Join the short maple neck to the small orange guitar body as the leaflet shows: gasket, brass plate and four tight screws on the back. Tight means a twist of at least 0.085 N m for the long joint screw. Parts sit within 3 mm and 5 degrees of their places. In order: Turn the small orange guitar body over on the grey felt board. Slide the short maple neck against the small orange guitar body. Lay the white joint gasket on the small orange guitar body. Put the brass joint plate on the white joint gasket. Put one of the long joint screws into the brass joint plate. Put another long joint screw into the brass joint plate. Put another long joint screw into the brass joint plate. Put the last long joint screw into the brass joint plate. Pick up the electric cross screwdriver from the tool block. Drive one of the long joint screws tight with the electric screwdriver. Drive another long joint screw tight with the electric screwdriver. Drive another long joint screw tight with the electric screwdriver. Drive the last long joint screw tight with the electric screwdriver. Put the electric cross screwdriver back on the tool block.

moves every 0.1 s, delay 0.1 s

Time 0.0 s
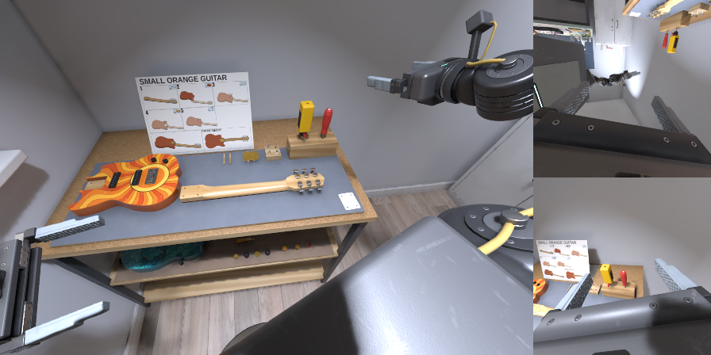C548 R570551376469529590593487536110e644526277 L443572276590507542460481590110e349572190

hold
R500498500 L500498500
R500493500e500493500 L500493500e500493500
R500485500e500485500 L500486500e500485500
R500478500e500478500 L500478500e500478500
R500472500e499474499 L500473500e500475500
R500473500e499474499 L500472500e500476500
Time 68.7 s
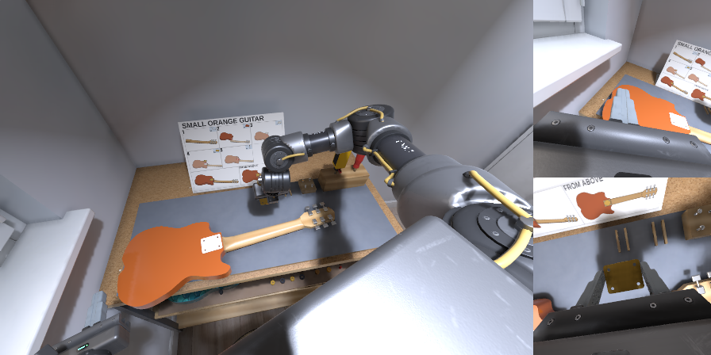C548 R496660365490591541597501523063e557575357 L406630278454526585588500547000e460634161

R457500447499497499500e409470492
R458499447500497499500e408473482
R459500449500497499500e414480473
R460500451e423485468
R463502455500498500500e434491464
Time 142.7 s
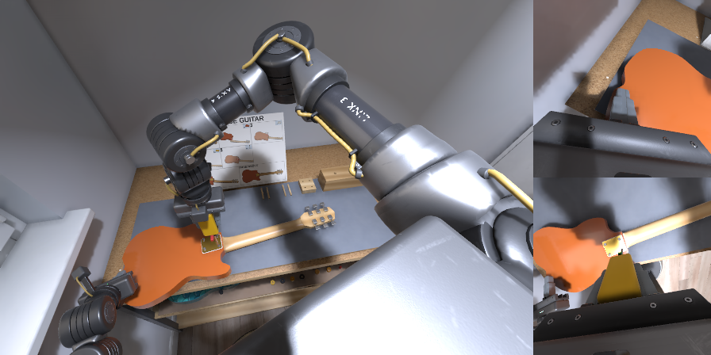C548 R458632323500600500598500519042e507536348 L390668301467570563589500546000e436645195

hold
hold
hold
hold
hold
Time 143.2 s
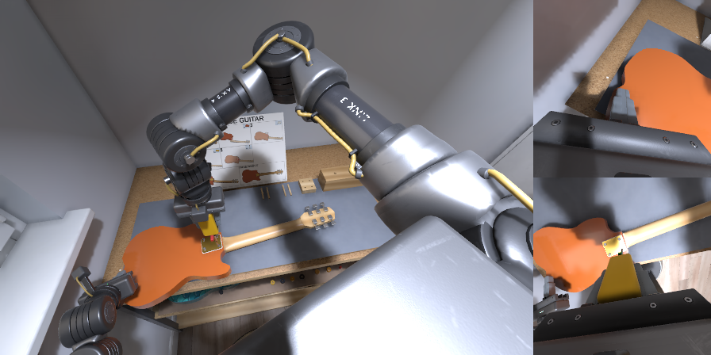C548 R458632323500600500598500519042e507536348 L390668301467570563589500546000e436645195

hold
hold
R500503501
R500501501
R500498501
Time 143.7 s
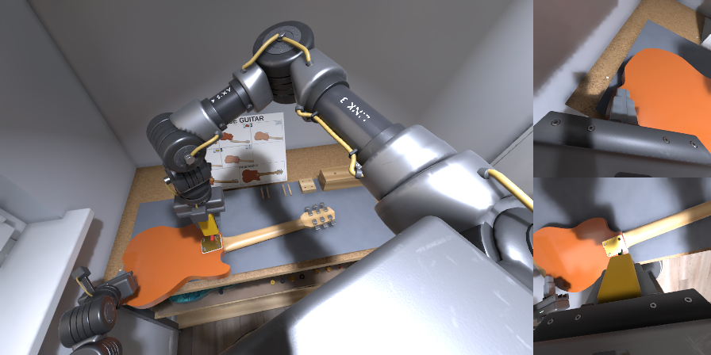C548 R458632323500600500598500519042e507536347 L390668300467570563589500546000e436645195

R500495500
R499494500
R499494500
R500497500
R500498500
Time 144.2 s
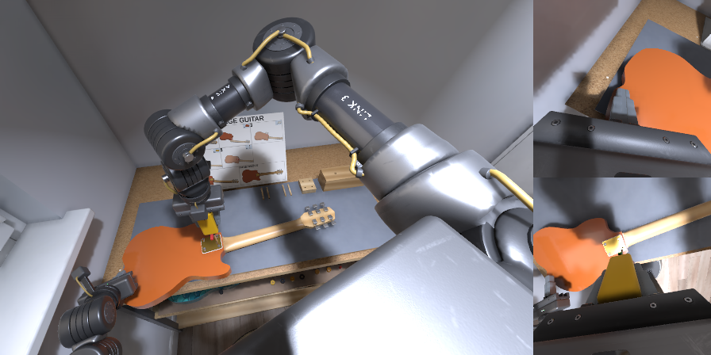C548 R458630323500600500598500519042e507535347 L390668300467570563589500546000e436645195

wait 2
R500500500
R500501500
R501502500
R501503500
R501503500
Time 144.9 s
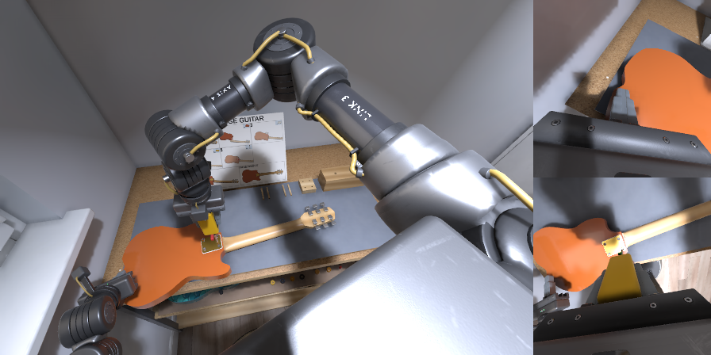C548 R459631323500600500598500519042e507535347 L390668300467570563589500546000e436645195

R500502500
hold
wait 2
R499501500
R500502500
R500503500
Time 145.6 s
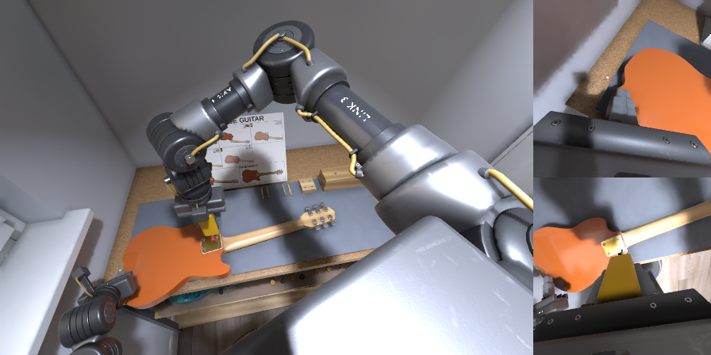C548 R459632322500600500598500519042e507536347 L390668300467570563589500546000e436645195

R500503500
R499504500
R499504500
hold
R500505501
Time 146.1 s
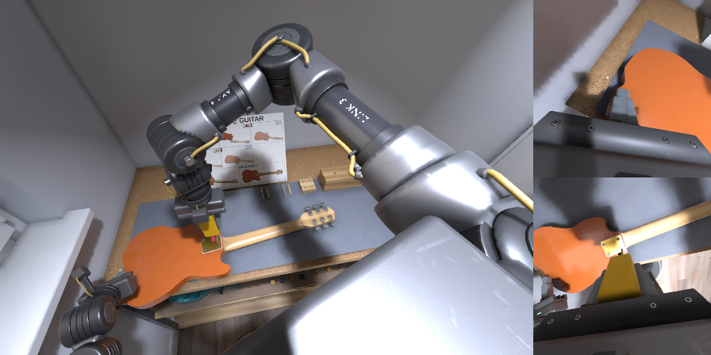C548 R459633322501600501598499519042e506536347 L390668300467570563589500546000e436645195

hold
hold
hold
R500504501
hold
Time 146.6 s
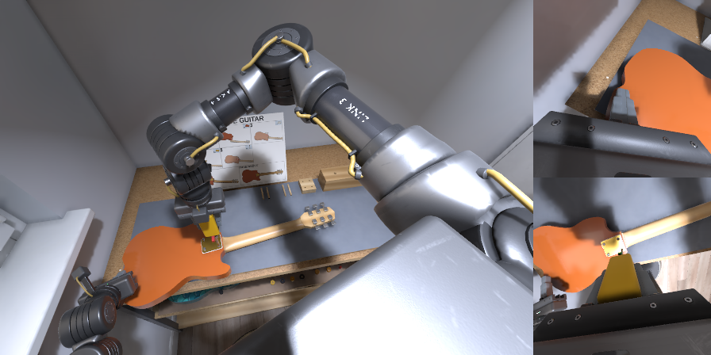C548 R459633323501600500598499520042e507536347 L390668300467570563589500546000e436645195

hold
hold
R500505500
hold
hold
R500504501
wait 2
R500504501500501500500
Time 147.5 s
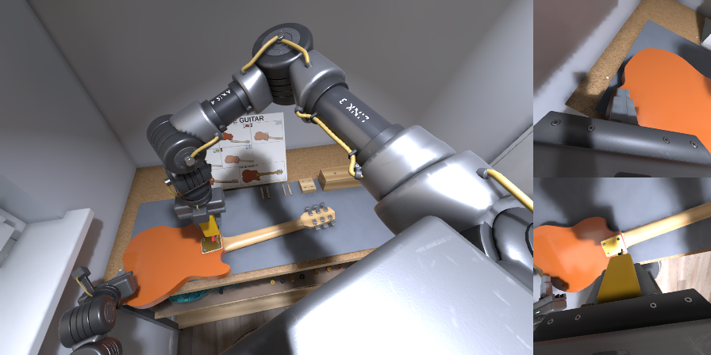C548 R459633322500600500598500520042e507536347 L390668300467570563589500546000e436645195

R500503501500500500500
R500501501500498500500
R500499501500497500500
R499493501500497500500
R498488501
R491485503500500500500
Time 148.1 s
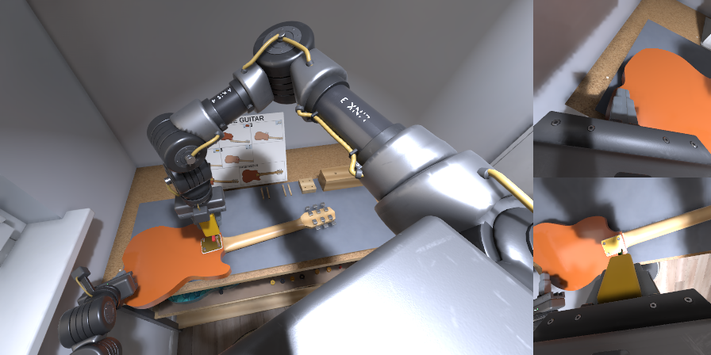C548 R459632322500600500597500524042e507536347 L390668300467570563589500546000e436645195

R484489505500502500500
R475494508500503500500
R471499509500503500500
R473502508500503500500
R480504506
